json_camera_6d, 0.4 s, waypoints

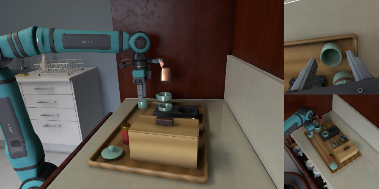R 1 7 816, 6 95 30, 18 -30 94, 59. Camera 311, -6 -95 -30
{"arm": {"position": [0.001, 0.007, 0.816], "rotation": [-0.982, 0.000, 0.191, 0.182, -0.301, 0.936], "gripper": 0.059}}

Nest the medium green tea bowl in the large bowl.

{"arm": {"position": [0.002, 0.017, 0.819], "rotation": [-0.979, -0.004, 0.206, 0.197, -0.306, 0.931], "gripper": 0.059}}
